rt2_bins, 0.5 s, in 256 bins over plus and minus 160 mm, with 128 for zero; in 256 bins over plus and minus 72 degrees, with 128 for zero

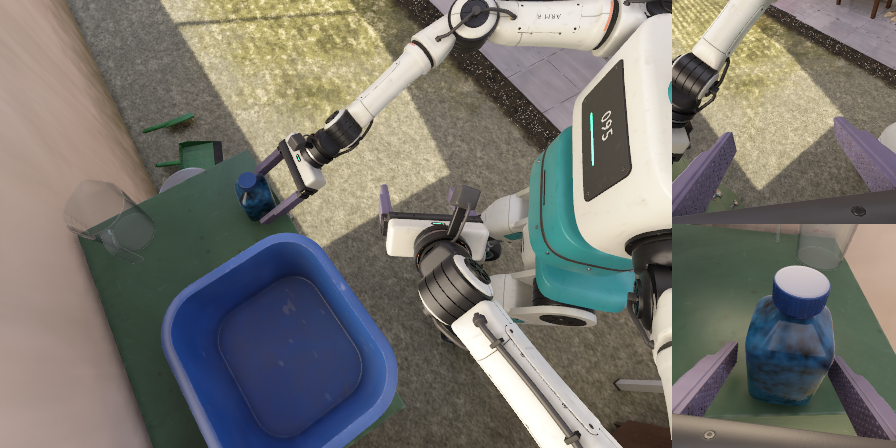R 723 111 36, 66 49 -57, 59 -80 0, 100. L 389 114 217, 13 -76 -64, -98 -17 0, 108. Camera 458 410 767, 10 -35 -93, -97 -23 -1

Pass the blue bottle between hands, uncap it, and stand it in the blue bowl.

0 128 128 126 128 128 128 136 128 128 128 128 128 128 40
